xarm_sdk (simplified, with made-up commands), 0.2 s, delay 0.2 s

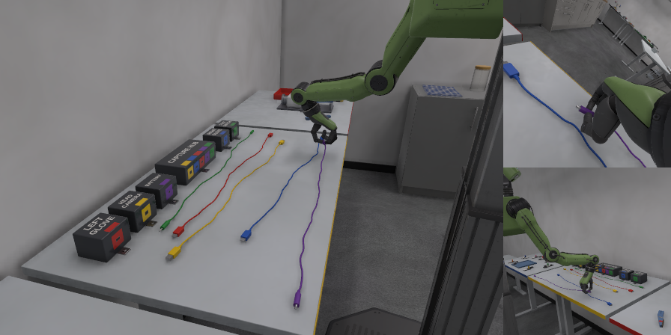R 388 -327 36, 6 4 -100, -95 -31 -7, 0, tips 17 38 105, 19 57 108, 6 44 63, -10 43 56. Base. Camera 83 935 517, 40 -82 -41, -90 -43 -1
arm.set_servo_cartesian([387.8, -327.4, 36.2, -176.0, 1.0, -72.1])
arm.set_gripper_position(0)
arm.move_thumb(16.7, 37.5, 104.9)
arm.move_index(18.5, 56.7, 107.7)
arm.move_middle(6.2, 44.1, 63.2)
arm.move_ring(-10.3, 42.7, 55.8)
base.move(0.0, 0.0, 0.0)

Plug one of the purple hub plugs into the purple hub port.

arm.set_servo_cartesian([385.5, -331.2, 77.5, -168.7, -0.6, -57.1])
arm.move_thumb(20.9, 61.1, 88.5)
arm.move_index(24.8, 32.8, 89.6)
arm.move_ring(-10.3, 43.1, 55.4)
